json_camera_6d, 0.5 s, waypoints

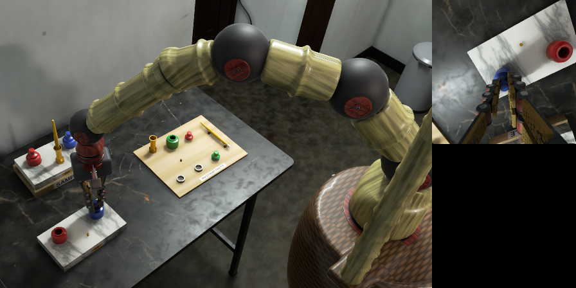R -322 153 1305, -11 70 71, -93 18 -32, 13. Base. Camera 1899, 11 -69 -71
{"arm": {"position": [-0.322, 0.153, 1.305], "rotation": [0.354, 0.695, -0.626, -0.928, 0.182, -0.324], "gripper": 0.013}, "base": [0.000, 0.000, 0.000]}

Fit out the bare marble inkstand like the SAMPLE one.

{"arm": {"position": [-0.323, 0.157, 1.309], "rotation": [0.354, 0.695, -0.626, -0.929, 0.182, -0.323], "gripper": 0.038}, "base": [0.000, 0.000, 0.000]}
